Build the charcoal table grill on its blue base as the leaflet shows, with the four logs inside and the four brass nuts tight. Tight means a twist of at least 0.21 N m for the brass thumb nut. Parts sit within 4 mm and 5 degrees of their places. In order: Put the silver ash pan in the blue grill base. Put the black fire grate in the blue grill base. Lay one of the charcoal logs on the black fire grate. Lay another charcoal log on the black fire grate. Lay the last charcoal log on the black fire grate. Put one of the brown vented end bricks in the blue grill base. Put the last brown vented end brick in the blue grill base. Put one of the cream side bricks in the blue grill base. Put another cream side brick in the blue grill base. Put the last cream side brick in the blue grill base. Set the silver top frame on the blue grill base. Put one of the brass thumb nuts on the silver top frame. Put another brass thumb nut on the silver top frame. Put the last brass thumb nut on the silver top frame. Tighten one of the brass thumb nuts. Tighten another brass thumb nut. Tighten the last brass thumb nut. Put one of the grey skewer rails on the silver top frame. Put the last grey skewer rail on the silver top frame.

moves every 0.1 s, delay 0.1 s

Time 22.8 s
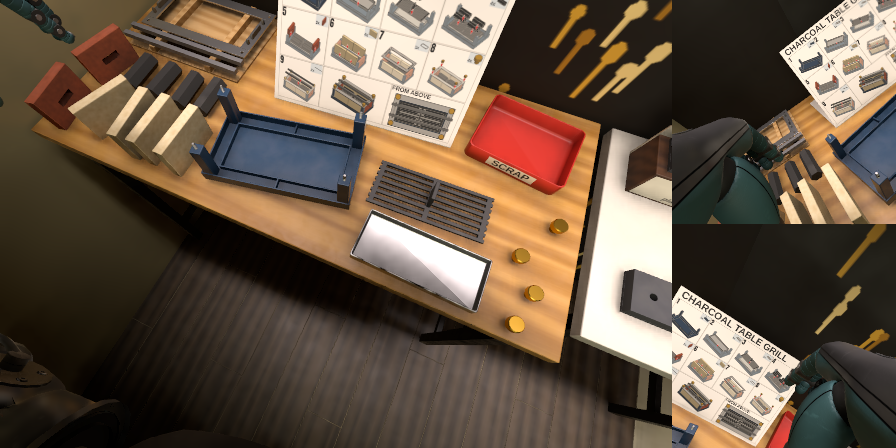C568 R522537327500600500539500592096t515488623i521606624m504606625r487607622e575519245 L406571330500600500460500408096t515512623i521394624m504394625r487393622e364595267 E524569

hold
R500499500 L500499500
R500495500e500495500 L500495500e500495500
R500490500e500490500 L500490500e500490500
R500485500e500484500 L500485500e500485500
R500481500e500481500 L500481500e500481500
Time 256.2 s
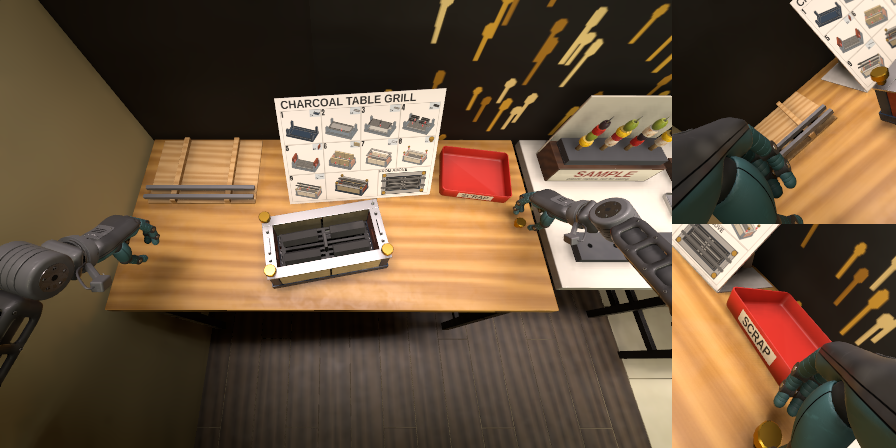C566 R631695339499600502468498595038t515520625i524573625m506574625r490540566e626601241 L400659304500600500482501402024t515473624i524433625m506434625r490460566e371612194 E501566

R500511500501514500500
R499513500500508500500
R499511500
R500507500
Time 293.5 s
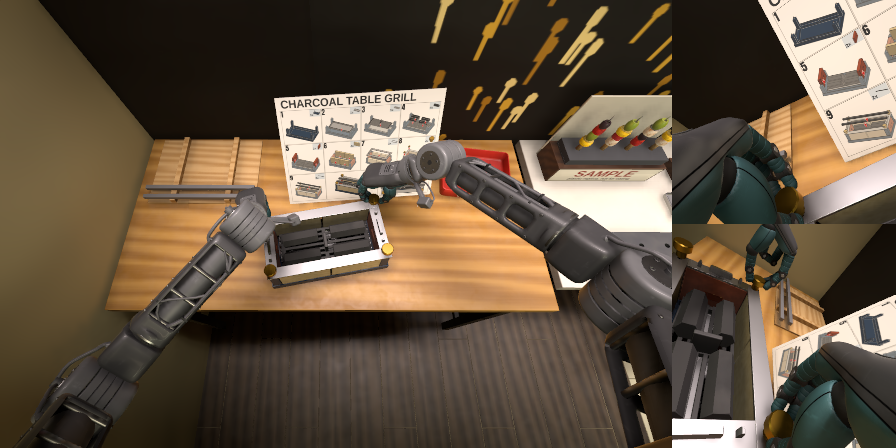C566 R524674343498600500408498539020t515529624i524564625m506563625r490540563e600601268 L458674330499600503525503403021t516472624i524436626m506436625r490460562e405636236 E501566

R500500499500531500500r500500497e509499494 L500500500500530499500t501484495r500499497e472482501
R500500499500531501500 L500500500500530500500t501486496i499509497m500505498r500499497
R500500500500532501500m500491497r500501497 L500500500500530500500t501488497i499508498
R500500500500535500500 L500500500500533500500t501486496r500499498
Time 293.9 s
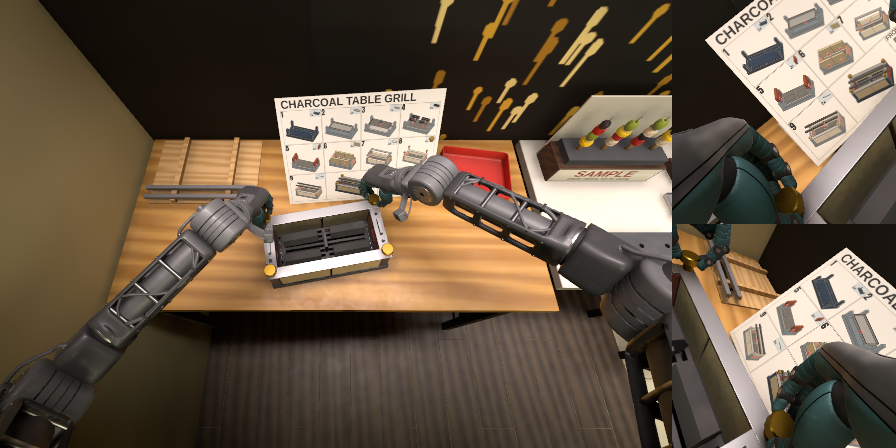C566 R524675343498600501438498579020t514529624i524564625m505563625r490540559e604602264 L458674330501600503476503403021t515472624i524436625m506436625r490459558e391627236 E501566

R499500500500540499500 L500500500499539499500t500487497i499507498
R499500500500544500500r500501499 L500500500499542499500m500504499r500499499
R499500500501545500500e475518503 L500500500500542499500t501486496i499508497m500505498r500499499e493478520
R500500500501544500500 L500500500500542500500t501483495i499509497m500506498
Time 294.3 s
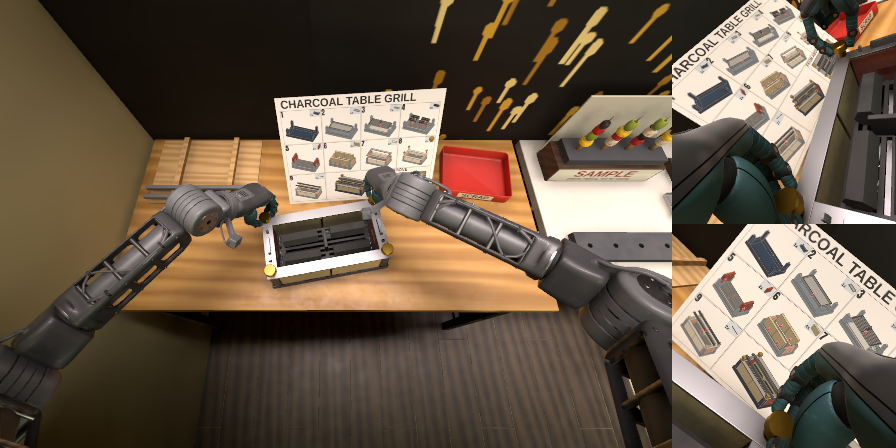C566 R524675343499600502492498600020t514529624i523564625m506563625r490542557e597610263 L458674330502600502428503431021t515472624i524436625m506436625r490458556e385617243 E501566

R500500501500546499500r500501499 L500500500500544500500t502481494i498510497m500507497
R499500501499549499500 L500500500500547500500
R499500501499551499500e449509511 L500500500499549500500t501482495
R500499501500551500500 L501500500499550500500t501483495
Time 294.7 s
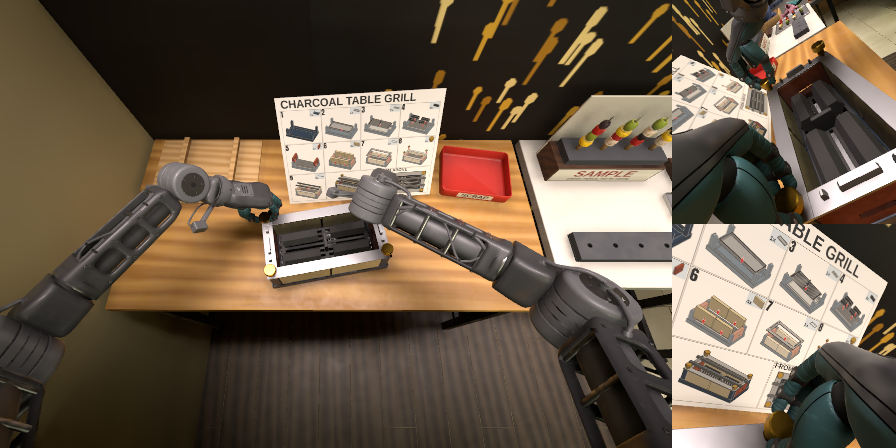C566 R524675343501600502556498583020t514528624i523564625m506563625r490543556e580616267 L458675330503600501401503489020t515471624i524436625m506436625r490457555e393615254 E501566

R500499501500552499500 L501500500500550500500
R500499501500552499500 L501500500500550500500e541484538
R499500501499548499500e443482510 L501500500500546500500
R499500500499542500500t506518495i499494498e451473513 L501500500500540501500
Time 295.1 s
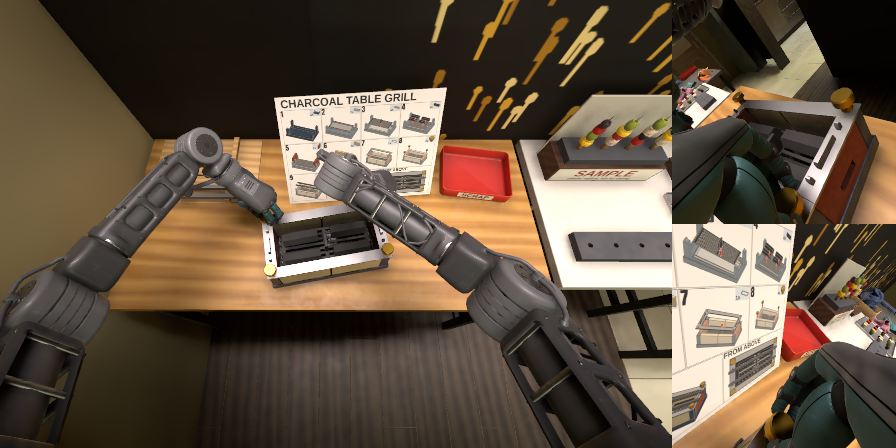C566 R524674344502600501597498524020t512528624i523563625m506563625r490543556e557613271 L458674330503600499418503557020t515472624i523436625m506436625r490457555e409609269 E501566

R499499500500528500500 L501500500500527501500
R499499500500512500500
hold
hold
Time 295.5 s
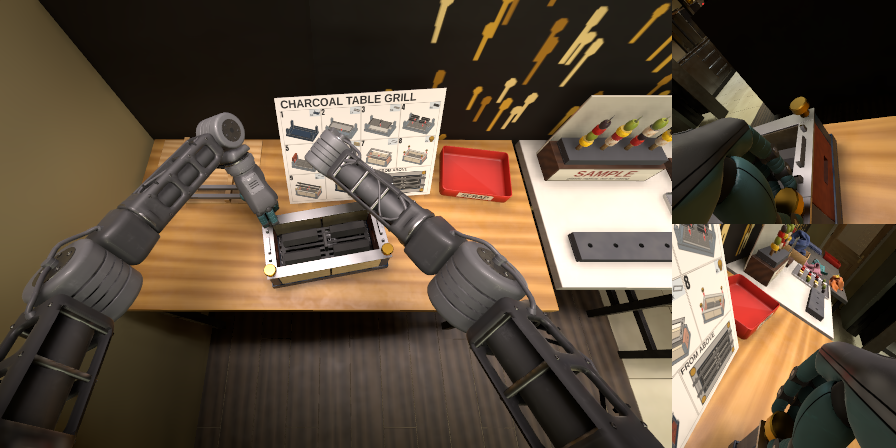C566 R524675344503600500600497492020t513528624i523564625m506563625r490543556e548608273 L458675330502600498440503580020t515472624i523437625m506437625r490457555e416606273 E501566

R500499500499499500500t503512497i499495499m500494497 Lt501488497i499506499m500504499
R500499501499495500500t501503500i500499500m500499500e507497503 L500500500500495500500t500497500i500502500m500501500
R500499501499482500500t500498500i500501500m500501500 L500500500500482500500t500502500i500499500m500499500
R500500500499467500500t500497500i500503500m500503500e543507500 L500501500501468501500t500503500i500496500m500496500e468510480
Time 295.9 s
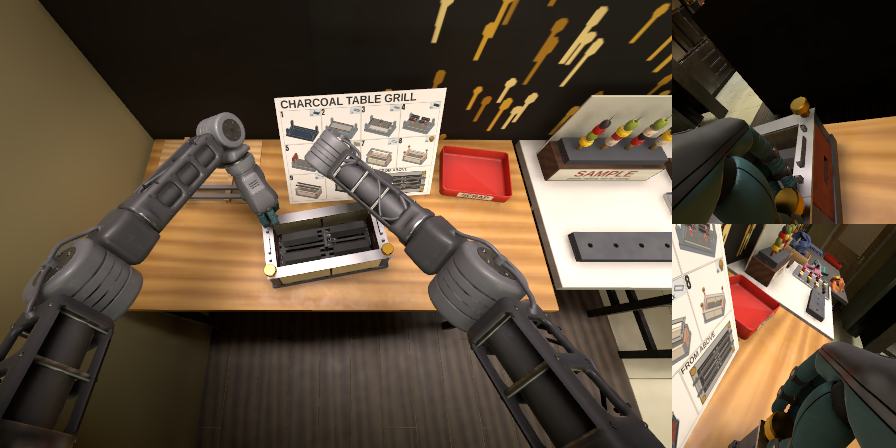C566 R524674344503600500600497497022t513527624i523564625m505564626r490543556e553609273 L458675330502600498435503576022t515473625i524436626m506436625r490457555e413608272 E501566

R500502498499456500500t500496500i500504500m500503500 L500501500501458501500t501504500i500495500m500495500
R500501498499451500500m500503500 L500500500500453500500
R500501498499449500500t500499500m500504500r500499502 L500501499500451499500i500497500r500502504
R500500499499449500500t501500500i500502500r500499505 L500500499501450499500t499500500m500499500r500501505e460506463
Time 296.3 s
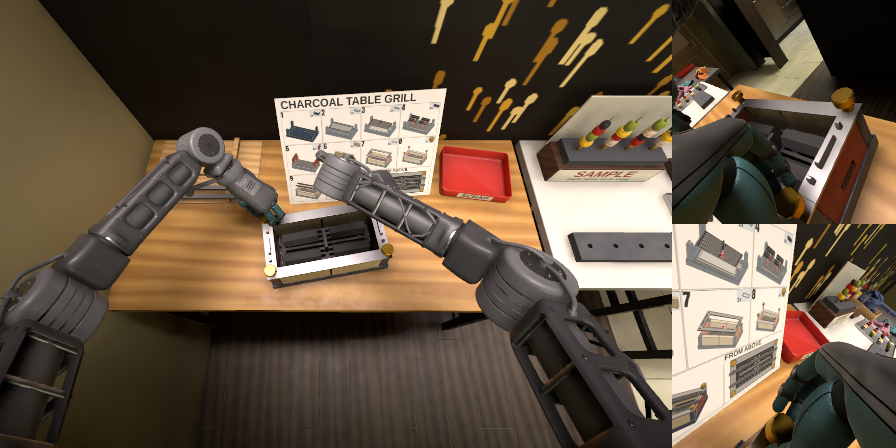C566 R524675344503600502582497558029t513523624i523568625m505568626r490543556e575611271 L458675330502600499403502525031t515477625i524431626m506431625r490457556e397613259 E501566

R501500499499450501500t502500500m501502500r500499505 L500500500501451499500r500501506
R501500500499451501500r500499506 L500500500501453499500m501499500r500501506e474504468
R501500500500452501500r500499505 L502500499501454499500r500501505e489518466
R500500500500453501500i500501500r500499504 L502500499500455499500e503531465
